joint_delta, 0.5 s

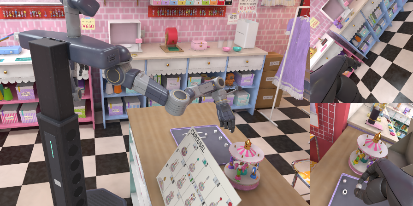R joints 76 72 -81 61 32 -100 128, 376 -682 149, 16 -21 -96, -80 -60 0, 3, tips 16 34 125, 16 59 125, 6 44 70, -10 40 62, -21 40 56. L joints 21 27 11 122 1 -112 -9, 410 368 219, 0 0 -100, -92 -39 1, 96, tips 15 12 123, 21 -106 124, 4 -106 125, -13 -107 122, -28 -104 102. Torso joints 617. Base. Camera -817 -964 858, 76 47 -44, 54 -84 3

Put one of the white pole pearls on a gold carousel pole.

R638533524560514465449498t500504498i501498499m500500500r500500500l500500500 L500501500499499500500500 B500500500
